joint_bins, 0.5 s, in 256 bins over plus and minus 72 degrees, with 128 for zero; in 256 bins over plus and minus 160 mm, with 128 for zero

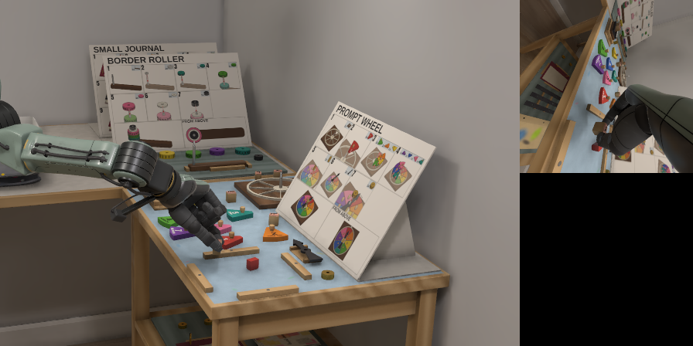R joints 41 11 82 50 -76 -130, 596 -235 55, 61 -23 -76, 35 94 0, 6, tips 19 37 148, 21 73 150, 8 52 82, -13 49 73. Torso joints 735. Base. Camera 226 -1812 690, 27 92 -29, 96 -27 4

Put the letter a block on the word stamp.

99 104 163 100 157 180 0 128 128 128 128 128 128 128 129 124 128 130 124 128 128 128 128
